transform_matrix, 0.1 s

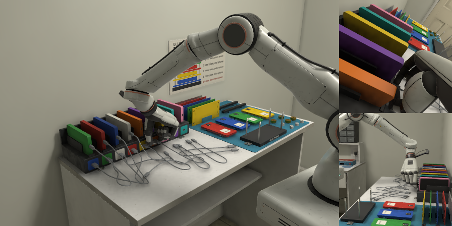R 728 155 21, 15 5 -99, 12 -99 -3, 0, tips 22 51 154, 26 82 157, 9 64 90, -14 61 80, -31 59 73. Base. Camera -288 748 572, 79 -51 -34, -55 -84 -2
matrix: 0.981 0.122 0.149 0.728 0.116 -0.992 0.053 0.155 0.154 -0.035 -0.987 0.021; gripper: 0.000; thumb: 0.022 0.051 0.154; index: 0.026 0.082 0.157; middle: 0.009 0.064 0.090; ring: -0.014 0.061 0.080; little: -0.031 0.059 0.073
base: 0.000 0.000 0.000

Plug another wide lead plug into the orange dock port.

matrix: 0.981 0.126 0.149 0.736 0.120 -0.991 0.054 0.158 0.154 -0.035 -0.987 0.021; thumb: 0.029 0.079 0.138; index: 0.031 0.055 0.139; middle: 0.009 0.063 0.090; ring: -0.014 0.062 0.079; little: -0.031 0.059 0.072
